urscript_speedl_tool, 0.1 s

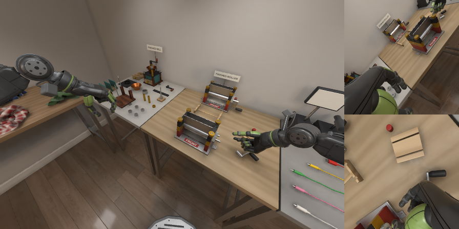R 302 456 346, -80 35 48, 44 89 8, 16, tips 15 25 124, 15 69 125, 6 43 74, -10 40 66, -21 39 59. L -273 317 369, 0 100 0, -82 0 -58, 36, tips 15 -21 125, 24 -72 125, 6 -73 126, -10 -41 66, -21 -39 60. Base. Camera 549, 0 67 74, 100 0 0

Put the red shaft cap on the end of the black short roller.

speedl(in_tool([0.104, 0.058, -0.055, -0.67, -0.27, -0.09]), a=5) # right
rq_move(232) # right
set_thumb([0.000, 0.048, -0.012]) # right
set_index([0.000, -0.047, -0.013]) # right
set_middle([0.000, 0.000, -0.018]) # right
set_ring([0.000, 0.000, -0.018]) # right
set_little([-0.002, 0.010, -0.020]) # right
speedl(in_tool([0.004, 0.003, -0.003, 0.00, 0.00, 0.00]), a=5) # left
rq_move(158) # left
set_thumb([0.000, 0.000, 0.000]) # left
set_index([0.000, 0.000, 0.000]) # left
set_middle([0.000, 0.000, 0.000]) # left
set_ring([0.000, 0.000, 0.000]) # left
set_little([0.000, 0.000, 0.000]) # left
set_base([0.000, 0.000, 0.00])
